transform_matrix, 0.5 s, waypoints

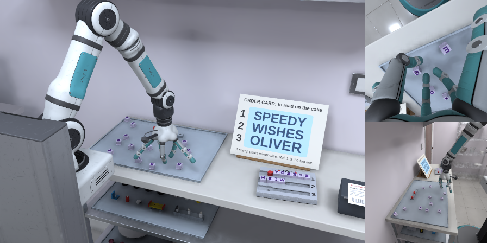R 443 -163 63, 0 -1 -100, 98 21 0, 32, tips 0 -24 147, 112 -36 129, 14 20 147, -14 20 147, -113 -37 129. Base. Camera -716 -707 860, 83 34 -45, 37 -93 -2
matrix: -0.211 0.977 -0.002 0.443 0.977 0.211 -0.010 -0.163 -0.009 -0.004 -1.000 0.063; gripper: 0.032; thumb: 0.000 -0.024 0.147; index: 0.112 -0.036 0.129; middle: 0.014 0.020 0.147; ring: -0.014 0.020 0.147; little: -0.113 -0.037 0.129
base: 0.000 0.000 0.000

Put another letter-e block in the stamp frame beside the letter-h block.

matrix: -0.240 0.971 -0.001 0.437 0.971 0.240 0.001 -0.103 0.001 -0.001 -1.000 0.054; middle: 0.014 0.019 0.147
